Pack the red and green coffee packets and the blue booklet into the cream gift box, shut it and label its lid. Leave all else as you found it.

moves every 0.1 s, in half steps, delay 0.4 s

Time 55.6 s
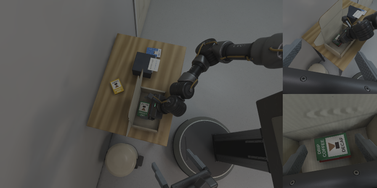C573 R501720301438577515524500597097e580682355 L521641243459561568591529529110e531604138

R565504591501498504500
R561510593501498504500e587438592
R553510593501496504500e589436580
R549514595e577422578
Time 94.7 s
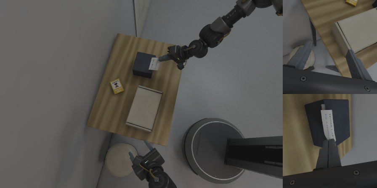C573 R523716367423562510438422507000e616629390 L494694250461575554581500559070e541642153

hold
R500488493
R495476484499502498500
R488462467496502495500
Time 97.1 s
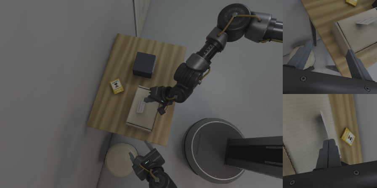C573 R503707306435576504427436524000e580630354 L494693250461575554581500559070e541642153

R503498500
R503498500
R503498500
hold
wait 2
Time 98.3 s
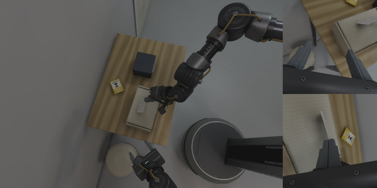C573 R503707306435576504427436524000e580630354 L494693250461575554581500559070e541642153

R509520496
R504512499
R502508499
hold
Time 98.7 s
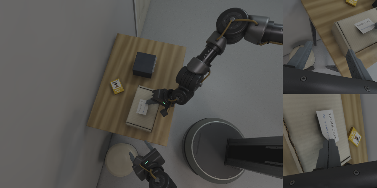C573 R506715305434575503427435524000e582635354 L494693250461575554581500559070e541642153

hold
hold
R498500501500500500500
hold
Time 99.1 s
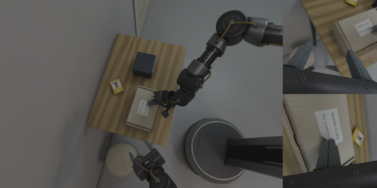C573 R507718305434575504428435523000e582636353 L494693250461575554581500559070e541642153

hold
hold
R500500500500500500500
hold
hold
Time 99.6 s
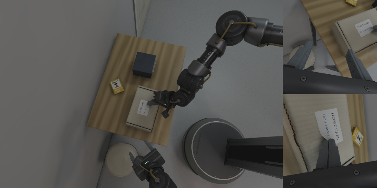C573 R507718305433574504428434522000e582636353 L494693250461575554581500559070e541642153

hold
R500500500500500500510
R500500500500500500508
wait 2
R502498499
R503492498499500498500
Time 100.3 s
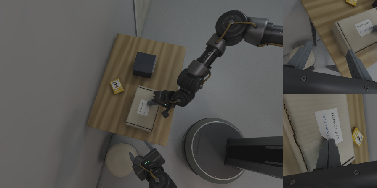C573 R507718305433574504428434523001e582636353 L494693250461575554581500559070e541642153

R506484498498500497500
R504478499
R504476499
hold
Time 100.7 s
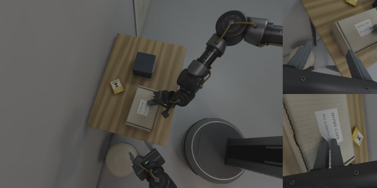C573 R507718305433574504428434522006e582636353 L494693250461575554581500559070e541642153

hold
R500500500
hold
hold
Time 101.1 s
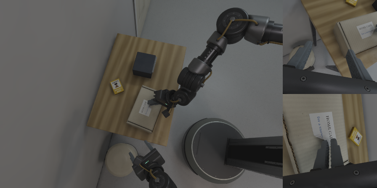C573 R508714304434575503427435523006e582634354 L494693250461575554581500559070e541642153

R499504496503498500500
R498512487510494500500
R496518481517490500500
R497520480520490500500
R498520484516492501500
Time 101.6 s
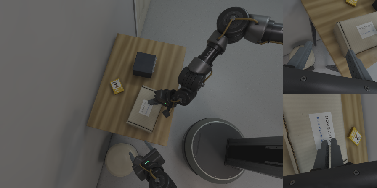C573 R508713304434575503427436523006e582634355 L494693250461575554581500559070e541642153

R500520493
R500508500
R501492502
R495490486
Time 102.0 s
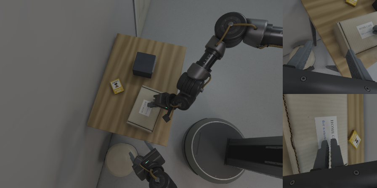C573 R507716301434575507426434513006e579635349 L494693250461575554581500559070e541642153

R484496465
R485506459
R492514476
R498506494
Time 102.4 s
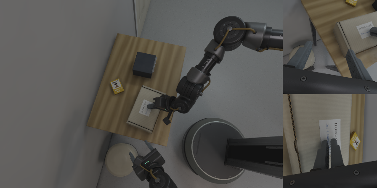C573 R507718300434574508426433509006e578635347 L494693250461575554581500559070e541642153

R502492503
R490490507
R472494513
R473506510
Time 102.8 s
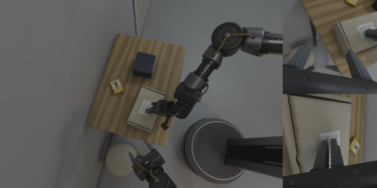C573 R504718294434574508426433509006e576636341 L494693250461575554581500559070e541642153

R486514505
R498506501
R501494502
R490492507
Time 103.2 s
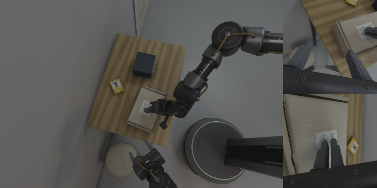C573 R502717296434574508426433510006e576635341 L494693250461575554581500559070e541642153

R474496512
R473506510
R485512506
R498504501
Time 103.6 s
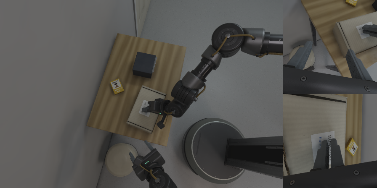C573 R501718296434574508426433509006e576636340 L494693250461575554581500559070e541642153

R503496500
R506494515
R513496535
R517504540
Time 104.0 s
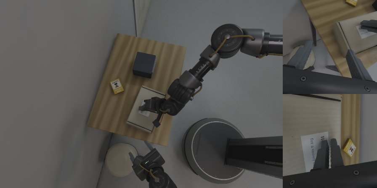C573 R496718298434574508426433509006e575635339 L494693250461575554581500559070e541642153

R511510522
R503506508
R500496500500500500540
R502484499499500498540
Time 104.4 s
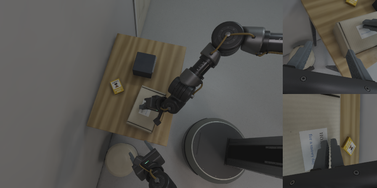C573 R497717301434574508426433509006e576634342 L494694250461575554581500559070e541642153

R504472499499500498540
R520458500497502500540
R540444500494504499540
R553432501491506502540
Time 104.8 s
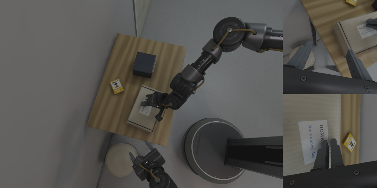C573 R499718304433574508426433509006e577634345 L494693250461575554581500559070e541642153

R560426500490506500526
R563428498490506500500
R563426498490506500500
R557438500490504500500
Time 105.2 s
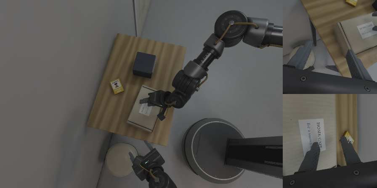C573 R503710304434575507426434512051e578630349 L494693250461575554581500559070e541642153

R543450501492504499500
R527470500
hold
hold
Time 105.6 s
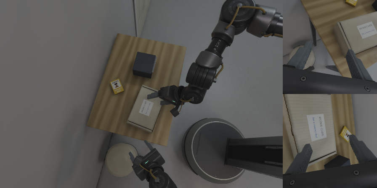C573 R515695304434575504427434520077e581623358 L494693250461575554581500559070e541642153

hold
hold
R501500502
hold
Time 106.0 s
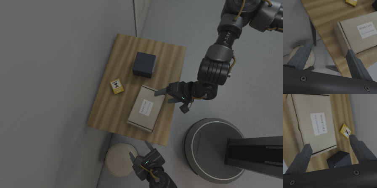C573 R521688304434575503427435523077e582619360 L494693250461575554581500559070e541642153

hold
hold
hold
hold
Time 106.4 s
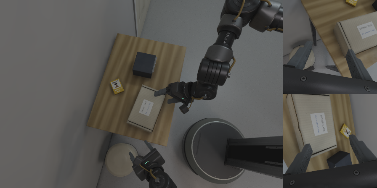C573 R521688304434575503427436523077e581619360 L494693250461575554581500559070e541642153

hold
hold
hold
hold
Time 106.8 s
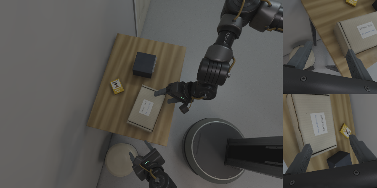C573 R521688304434575503427436523077e581619360 L494693250461575554581500559070e541642153

hold
hold
hold
hold
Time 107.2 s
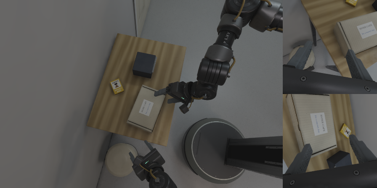C573 R521688304434575503427436523077e581619360 L494693250461575554581500559070e541642153

done
